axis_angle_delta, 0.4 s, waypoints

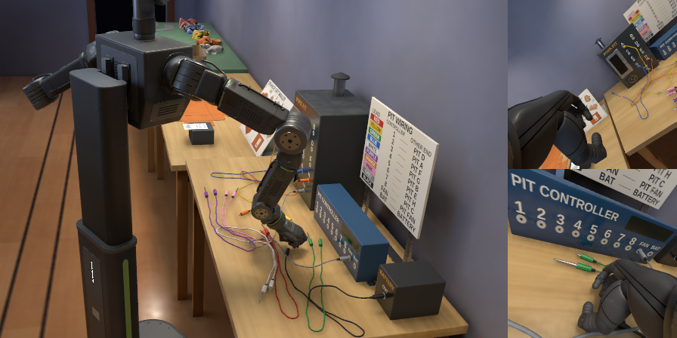R 362 -371 14, 27 19 -94, 57 -82 0, 14, tips 14 21 90, 15 58 92, 5 37 62, -8 34 55, -18 33 50. L 302 400 344, 30 -14 -94, -85 40 -34, 13, tips 14 -21 90, 14 -57 92, 5 -36 62, -8 -34 55, -18 -33 50. Base. Camera -830 -1379 994, 64 65 -42, 73 -68 5

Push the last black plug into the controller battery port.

right position: -0.2 0.1 -1.6; rotation: -0.62 0.77 -0.11 1.9; gripper: 1.4; thumb: 0.0 0.0 0.0; index: 0.0 -0.1 0.0; middle: 0.0 0.0 0.0; ring: 0.0 0.0 0.0; little: 0.0 0.0 -0.1
left position: -0.1 -0.1 0.1; rotation: -0.25 -0.95 -0.17 0.1; gripper: 1.3; thumb: 0.0 0.0 0.0; index: 0.0 0.0 0.0; middle: 0.0 0.0 0.0; ring: 0.0 0.0 0.0; little: 0.0 0.0 0.0
base: 0.0 0.0 0.0
